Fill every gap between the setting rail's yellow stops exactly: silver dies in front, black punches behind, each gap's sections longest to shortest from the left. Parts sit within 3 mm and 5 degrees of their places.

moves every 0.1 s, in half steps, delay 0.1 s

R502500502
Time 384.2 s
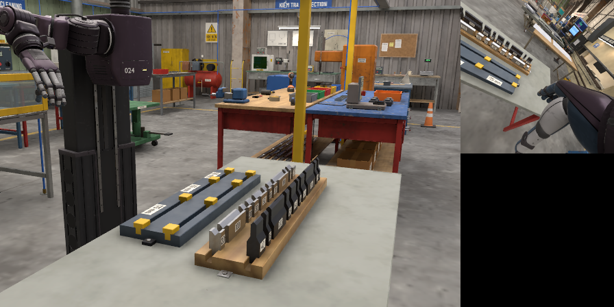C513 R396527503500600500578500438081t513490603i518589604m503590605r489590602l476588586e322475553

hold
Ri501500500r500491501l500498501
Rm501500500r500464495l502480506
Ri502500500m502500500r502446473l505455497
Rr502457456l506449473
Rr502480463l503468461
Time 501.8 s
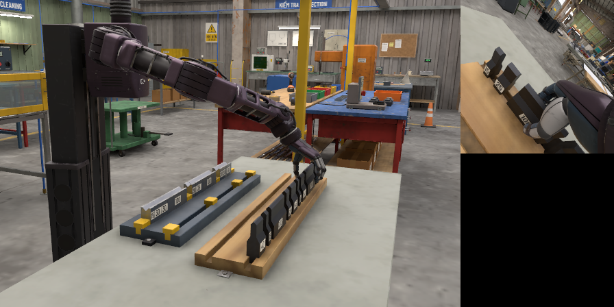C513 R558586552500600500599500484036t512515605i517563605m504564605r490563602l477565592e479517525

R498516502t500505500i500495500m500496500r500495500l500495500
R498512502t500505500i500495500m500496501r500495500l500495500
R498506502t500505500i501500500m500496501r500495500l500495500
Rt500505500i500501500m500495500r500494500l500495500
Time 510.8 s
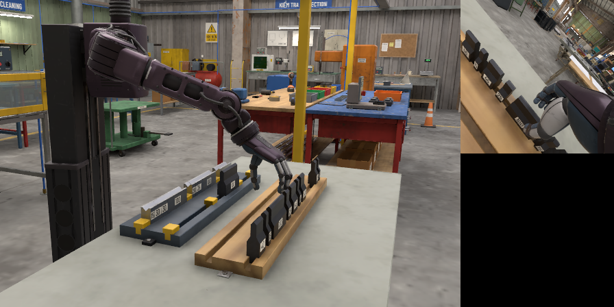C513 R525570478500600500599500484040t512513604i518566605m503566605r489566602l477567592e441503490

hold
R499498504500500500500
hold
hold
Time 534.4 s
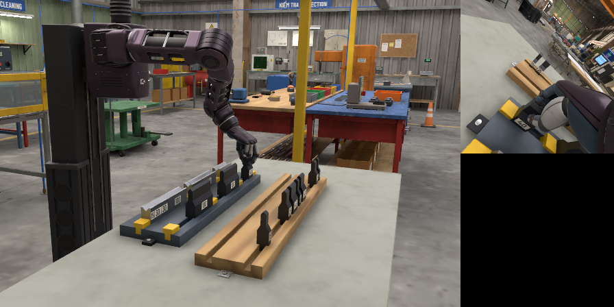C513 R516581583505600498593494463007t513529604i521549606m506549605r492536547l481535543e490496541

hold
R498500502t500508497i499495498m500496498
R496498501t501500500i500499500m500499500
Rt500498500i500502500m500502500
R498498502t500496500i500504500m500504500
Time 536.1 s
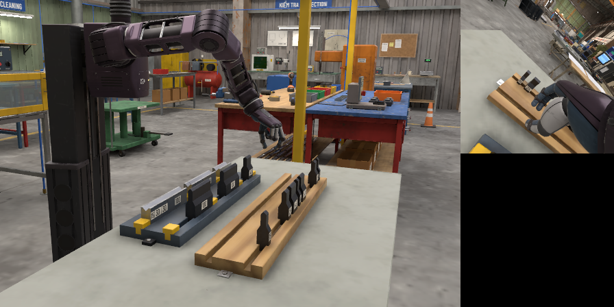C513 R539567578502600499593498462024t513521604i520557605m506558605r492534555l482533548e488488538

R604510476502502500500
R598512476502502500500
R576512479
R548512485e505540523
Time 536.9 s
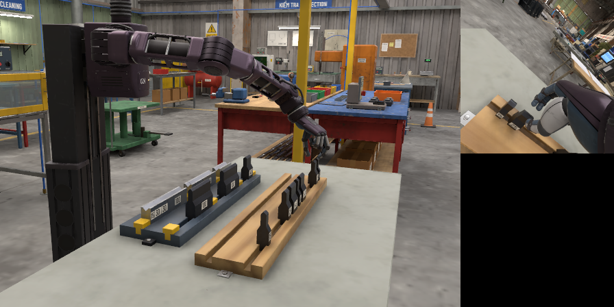C513 R566571570500600500592500461024t513521604i520557605m506558605r492533556l482533550e491500546

hold
hold
R498512502
R498524502
R498528502e496530503
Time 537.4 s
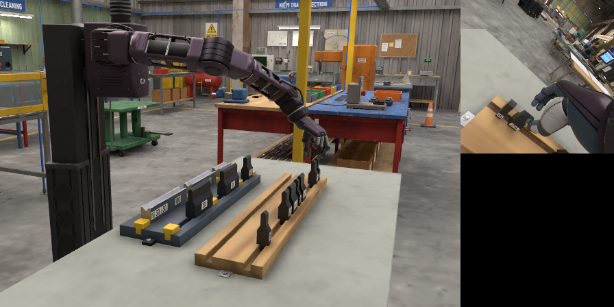C513 R566573570500600500592500461024t513521604i520557605m506558605r492533556l482533550e491502547

R498524500500500500500t500504500i500496500m500495500e496532499
R496526501e499526504
R498524502t500504500i500496500m500495500
R498518502t500504500i500496500m500495500
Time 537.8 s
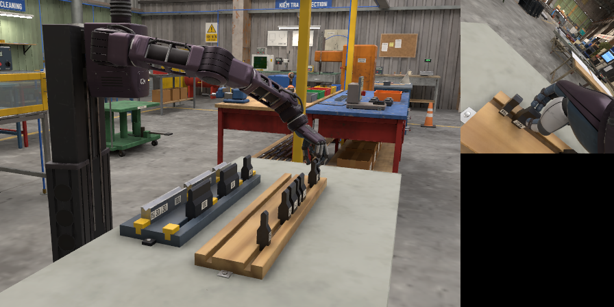C513 R566579570500600500592500461017t513524604i520554605m506553605r492533556l482533550e490508548

R498512502i500496500m500495500
Rt500503500i500495500m500499500
Rt500504500i500495500
Rt500502500i500499500
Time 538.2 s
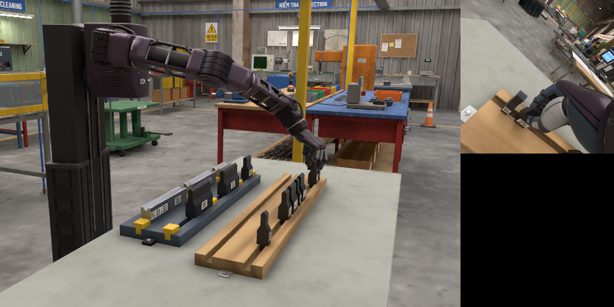C513 R566581570500600500592500461010t513527604i520550606m506551606r492533556l482533550e490509548

Rt500505499i499497499m499495499r500500499
Rt501510496i499494497m499492497r500500498l500500498
Rt501515494i498491496m499491496r500500497
Rl501500498
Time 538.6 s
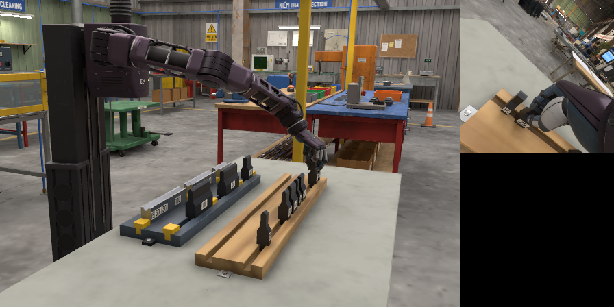C513 R566581570500600500592500461008t513529604i520549605m505549605r492533554l482533549e490509548

R498494502t501515495m500492497r500500498l501500498
R496490503r500500498
R498480502r500500498l500500498
R498474502
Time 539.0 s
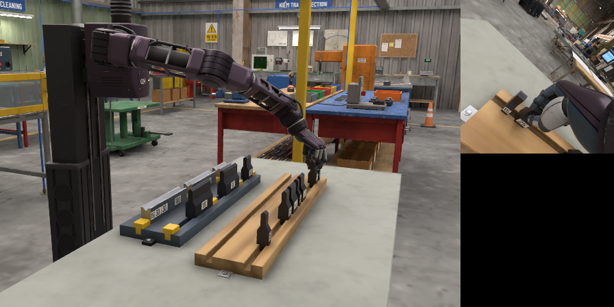C513 R566580571500600500592500461007t513529604i519549605m506549605r492533551l483533546e490508547

R496472501r500500498l500500498
R496474501
R498482502i499492498r500500498l500501498
hold
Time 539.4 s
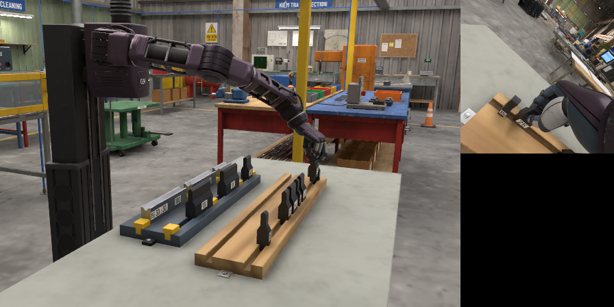C513 R566575570500600500592500461007t513529604i519549605m506549606r492533549l482533544e490505546

hold
Rm499492496r499501499l500501499
R496496503
R481488507
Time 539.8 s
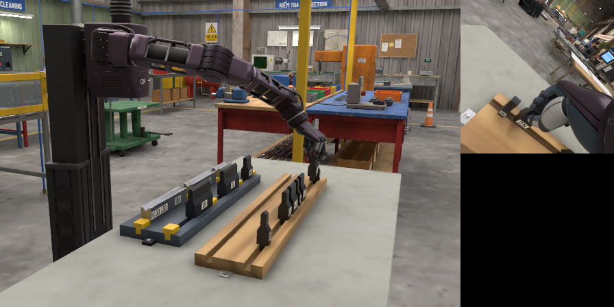C513 R566575571500600500592500461007t513529604i519549605m506549605r492534548l482534543e490505546

R461480511
R433476511t502516494r500501499l500501500e489462453
R408476507e484456442
R395480496e479462436
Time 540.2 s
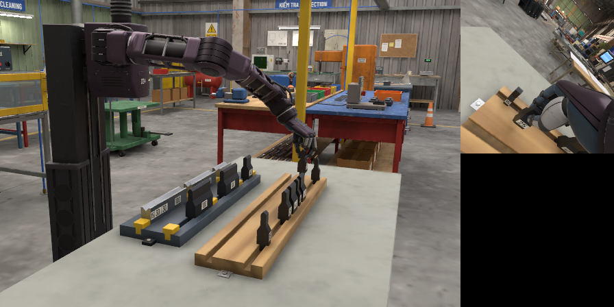C513 R550571572501600500592499461007t513529604i519549606m506549605r491535547l482535543e488498536

R391488487498500500500
R390494481
R393498483
R398500494e479492467
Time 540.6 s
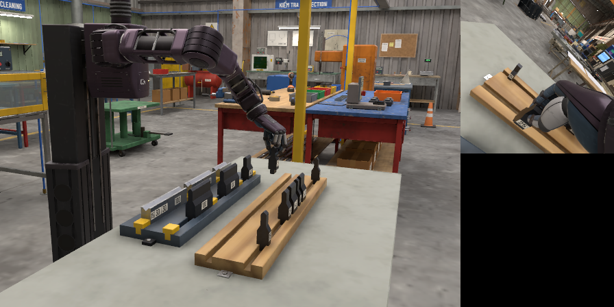C513 R530570569502600500592498461007t513529604i519549606m506549605r492535547l482535543e482495523

R408504507
R427510524
R446518534498502500500
R468522529
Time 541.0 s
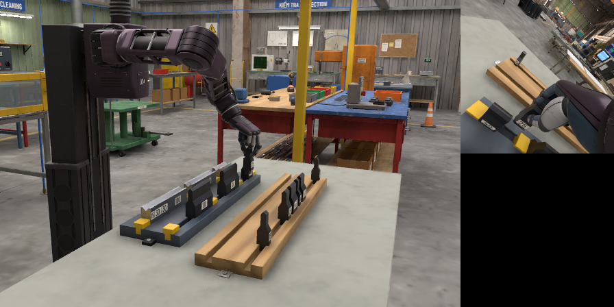C513 R514572572502600499592498461007t513529604i519549606m506549605r492535547l482535543e481497523

R482524517
R493514507
hold
hold
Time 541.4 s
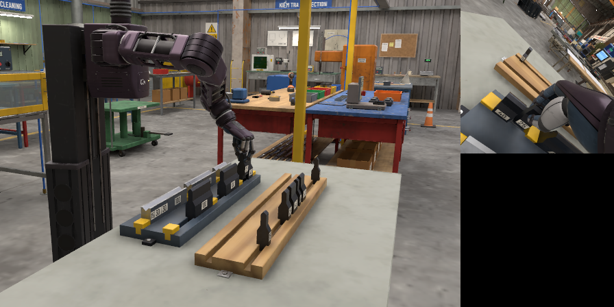C513 R512576574502600499592498460007t513529604i519549606m506549605r492535547l482535543e483500525

hold
R499502504500498500500e516460528
R499506506
R499506506500498498500
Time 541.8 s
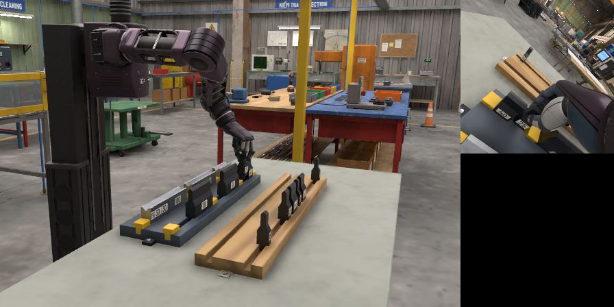C513 R512577575502600499592498461007t513529604i519549606m506549605r492535547l482535543e485495529

R499508506
R499506504
R499508504
R499508504
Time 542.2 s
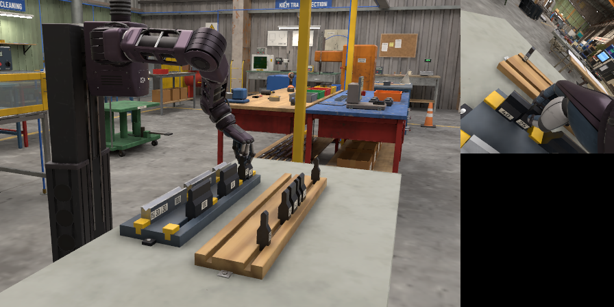C513 R512579575503600499592497462007t513529604i519549606m506549605r492535547l482535543e485497529

R499508504
R499506506
R501502506
R501500504
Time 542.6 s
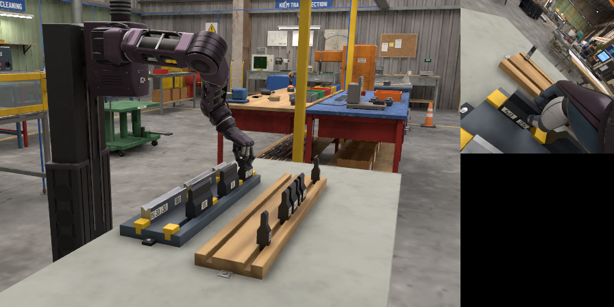C513 R513581576503600499592497462007t513529604i519549606m506549605r492535547l482535543e485498530

R499500504
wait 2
R498500502t501508497i500496498m499496498r500501500
R496500501t501500500i500499500m500499500r500500499
Rt500498500i500502500m500502500r500499500
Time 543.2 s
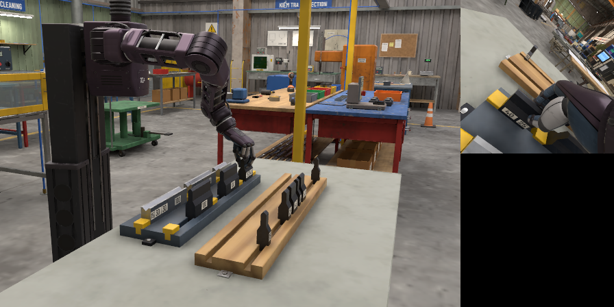C513 R513581576503600499592497462008t513529604i520549605m505549605r492535547l482535543e485499530

R498498502t500496500i500504500m500504500r500499500
R498498502t500492500i500509500m500509500r500500501l500500501
R498494502t500494500m500508499r500499503l500498504
R498478502i500505500m500504500r500499506l500499503
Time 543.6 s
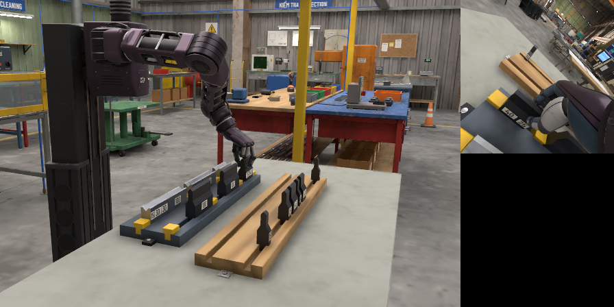C513 R513581576502600499592497462020t513523604i520555606m506556606r492534548l482535543e485498530

R498462500i500501500l501498504
R499448496l500500502
R502442488r500500502e496424503
R507452463l500500501
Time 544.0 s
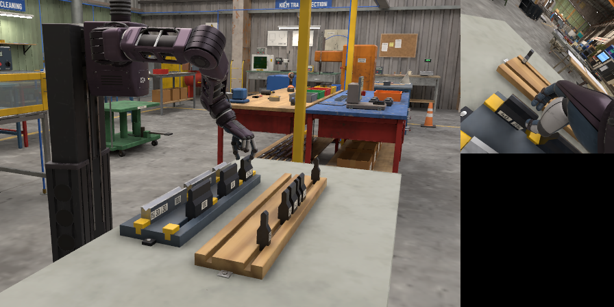C513 R513572575503600500592497462025t513521604i520558606m506558606r492533553l482533548e484489528

R513468436500500502500r500500502l500500501
R516486409
R518496397l500500501e435508410
R520502396l501499502e427532409
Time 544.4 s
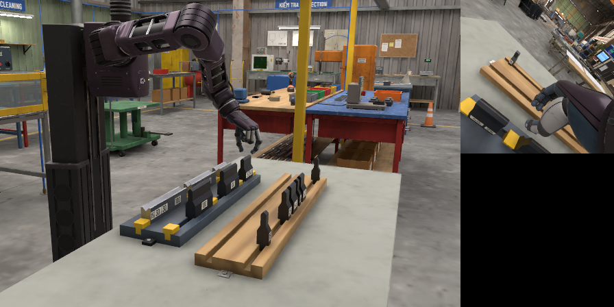C513 R516567556502600500593498462025t513521604i520558606m506558606r492533555l481534549e474484513

R520502398e422540416
R520502398500500500500e419544426
R520502396e423540440
R520502394
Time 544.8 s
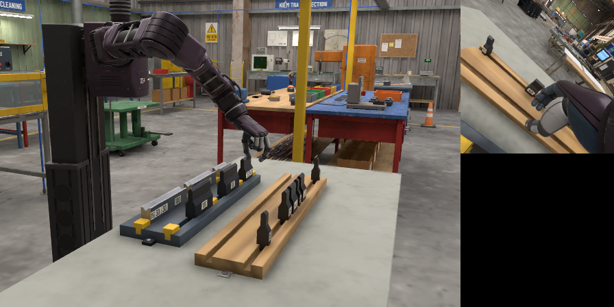C513 R521567533501600500593499462025t513521604i520558606m506558606r492533555l482533550e457493498

R520502396
R522504398500502500500
R524504400e472510486
R531506405e487510494
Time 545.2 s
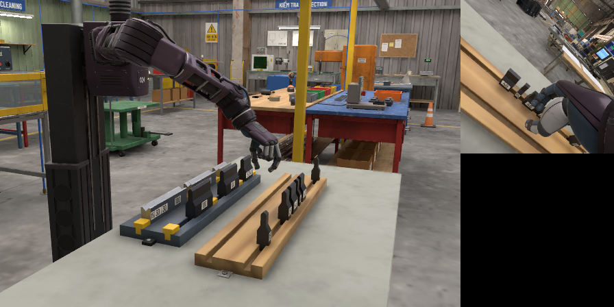C513 R526569511500600500592500462025t513521604i520558606m506558606r492533555l482533550e449495493

R538508412e507510505
R538508438
R534508467
R521504489
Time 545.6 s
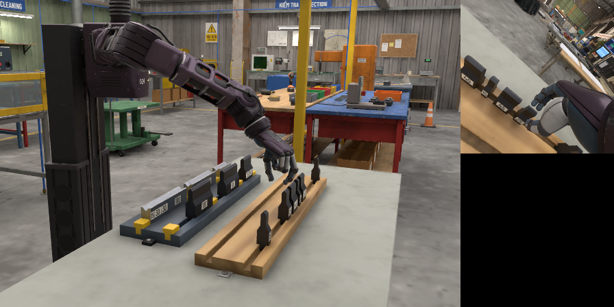C513 R533570497500600500592500461025t513521604i520558606m506558606r492533555l482533550e452496495

hold
hold
hold
R498512500
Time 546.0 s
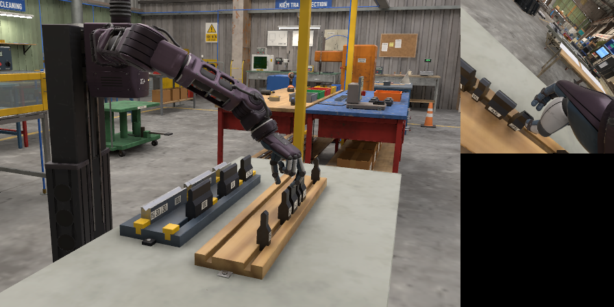C513 R535571496500600500592500461025t513521604i520558606m506558606r492533555l482533550e453497495

R498526500
R498528502
R498524502t500504501i500494500m500494500
R498522502500500500500
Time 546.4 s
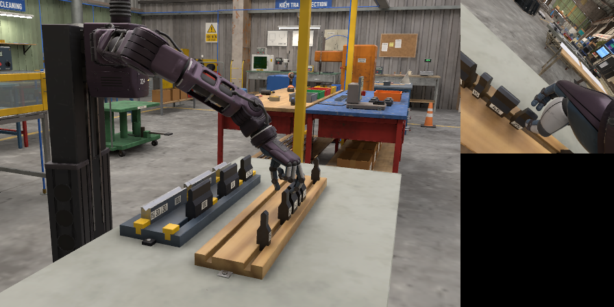C513 R534576495500600500592500461024t513521604i520558606m506558606r492533555l482533550e454499496

R498524502t500505500i500493500m500494500
R498520502t500506499i500493499m500494499
R498512502t500506499i500493499m500494499
R498506502i500499500m500499500
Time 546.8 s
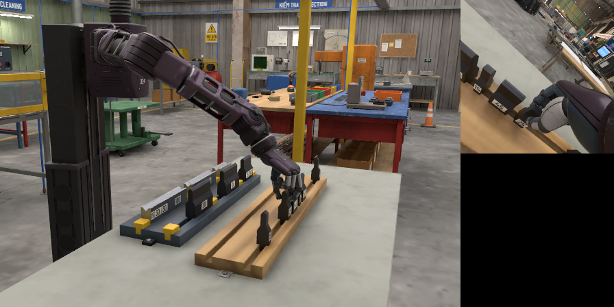C513 R535581495500600500592500462010t513527604i520550606m506550605r492533555l482533550e455502497

Rt500503499i499498499m499499499
Rt501509497i499495498m499496498r500501498l500500498
Rt501513495i498491497m499492496r500500497
Rt501514495i498491497m500491496l501500498
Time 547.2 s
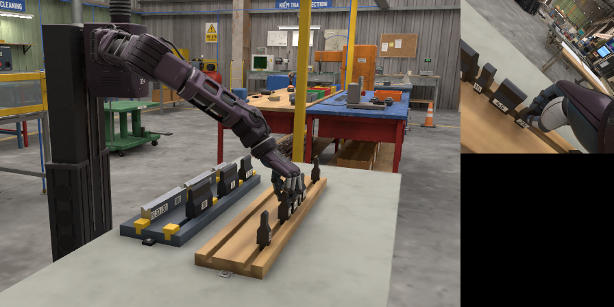C513 R535581495500600500592500461008t513529604i520549605m505549605r492534553l482533549e456502497

Rt501514495r500500498l501500498
R496498503i499491497r500500498
R496494503r500500498l500500498
R498490502r500500498l500500498
R498482502
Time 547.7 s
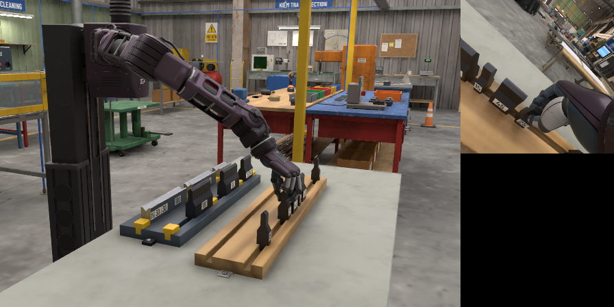C513 R534581495500600500592500461007t513529604i520548605m506549605r492533551l483533546e455502497

R499472504r500500498l500500498
R499470504
R499472504
R498482502m499493497r500501499l500501499
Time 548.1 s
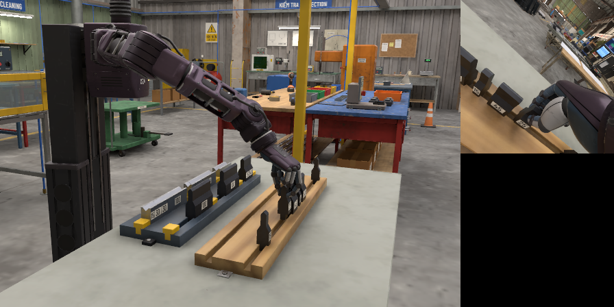C513 R534576496500600500592500461007t513528604i520548605m506549605r492533549l482533544e454499496

hold
hold
hold
R481488511t502515495r499501499l500501499e487488492
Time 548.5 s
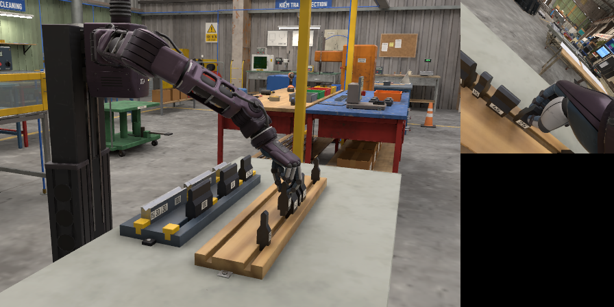C513 R534575495500600500592500461007t513528604i520548605m506549605r492534548l482534544e454499496

R462480519
R446472534
R438470551500502500500
R450474578r500501499
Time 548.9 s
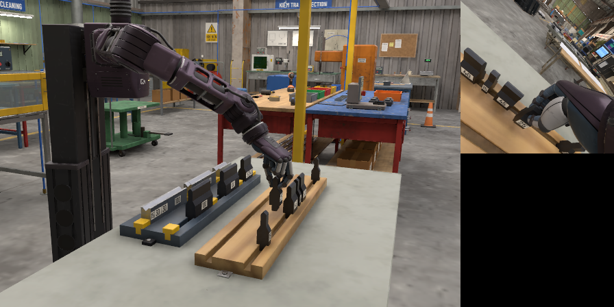C513 R526572500501600500592499461007t513529604i520548605m506549605r491535547l482535543e445497491

R470480601
R487488613500500502500e536494515
R498494615e554494527
R504496615500502502500e565500535
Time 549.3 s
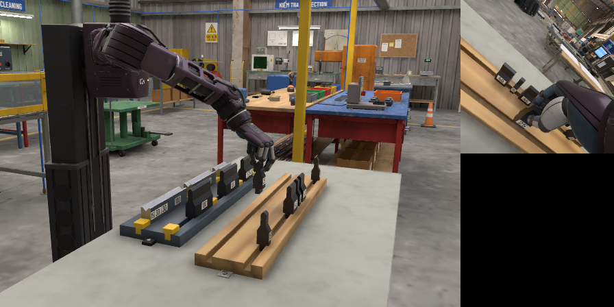C513 R521568521501600500592499460007t513529604i520548605m506549605r491536547l482535543e451496494

R504498615e571508545
R502500613e569508549
R497500611e568508555
R483502609e567504563
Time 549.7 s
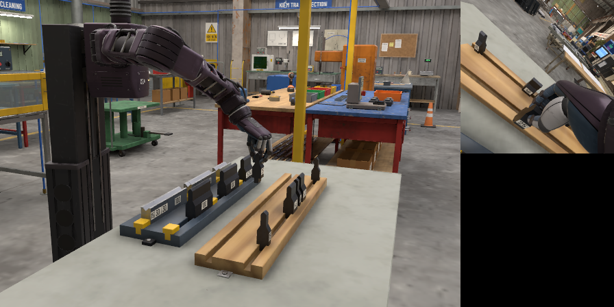C513 R522568545500600500591500459007t513529604i520548605m506549605r491536547l482535543e466498505

R472504603e566486568
R459508582500500500500
R453508555500502500500
R456508534
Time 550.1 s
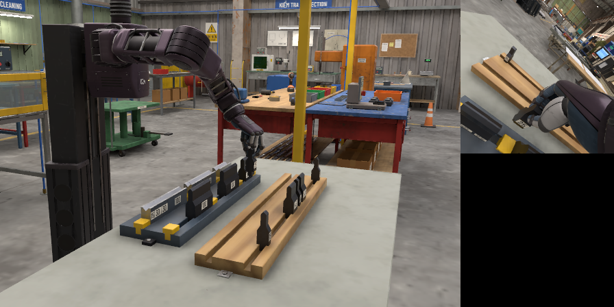C513 R515570565501600500591500459007t513529604i520548605m506549605r491536547l482535543e477498516

R466504519
R481500511
Re519452532
hold
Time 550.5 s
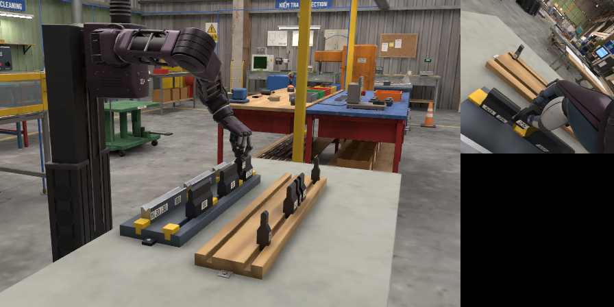C513 R510571568501600501591500459007t513529604i520548605m506549605r491536547l482535543e479497518

Re514458526
Re514458526
R498498502
Re516458528
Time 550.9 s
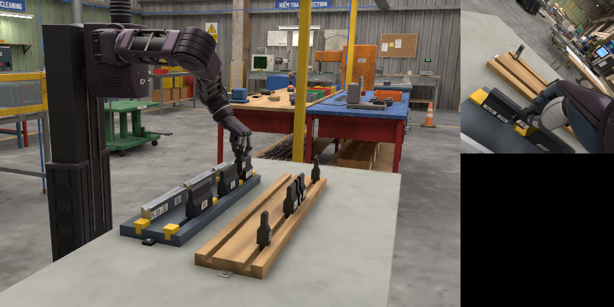C513 R510572568500600500591500459007t513529604i520548605m506549605r491536547l482535543e479497518

R499500506
R501502510500500498500
R501504510
R501504510
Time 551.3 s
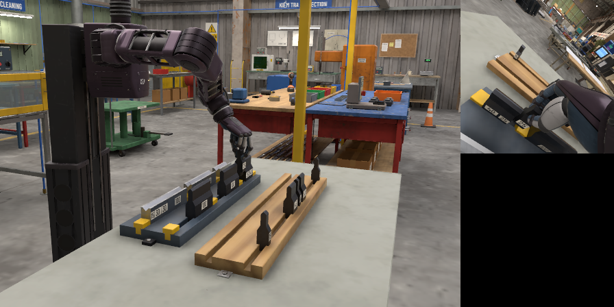C513 R510572569501600500591499459007t513529604i520548605m506549605r491536547l482535543e480497520

R499504506
R498504502
R498506502t503515495
R498506502
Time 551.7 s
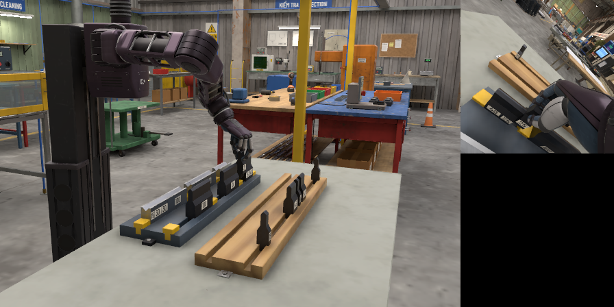C513 R510574570501600500591499459007t513529604i520548605m506549605r491536547l482535543e480498520

R498506502
R498508502
R498508502
R498508502
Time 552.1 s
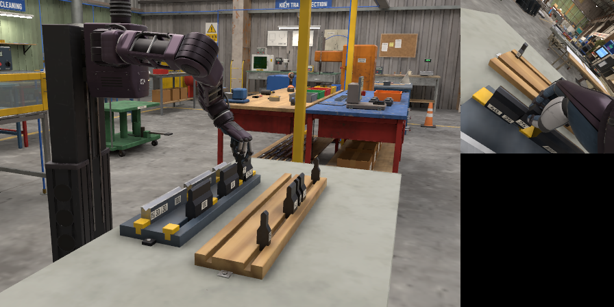C513 R510576570501600500591499459007t513529604i520548605m506549605r491536547l482535543e480500521

R498508502i498491496
R498508502
R498508502
R498508502e528448543
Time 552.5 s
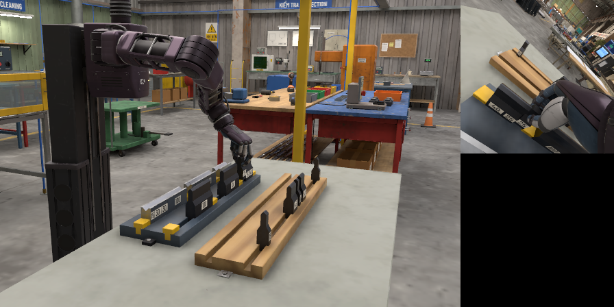C513 R510579570501600500591499459007t513528604i520548605m506549605r491536547l482535543e480502521

R498508502
R500504502
R496506503
R498504500
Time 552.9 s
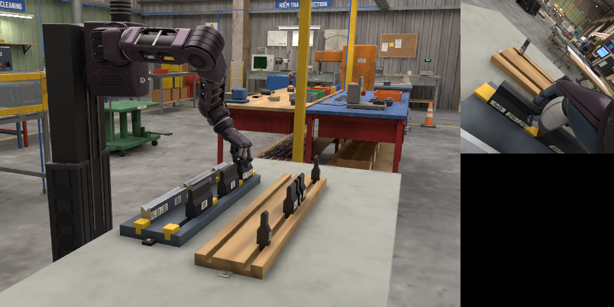C513 R510581570501600501591499459007t513528604i520548605m506549605r491536547l482535543e483496526

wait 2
R496500503t502511496i498493498m499495498
R496500501t501504499i499498499m500498499
Rt500499500i500501500m500501500
R498498500t500497500i500503500m500503500
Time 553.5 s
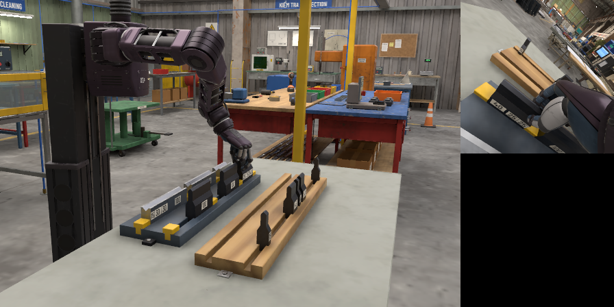C513 R510581570501600501591499459009t513528604i520549605m505549605r491536547l482535543e483496526

Rt500495500i500505500m500505500
R498494502t500492500i500508500m500508500r500500503l500500502
R498480502t500495500m500506500r500499503l500499502
R500464502i500504500r500498506l501498505
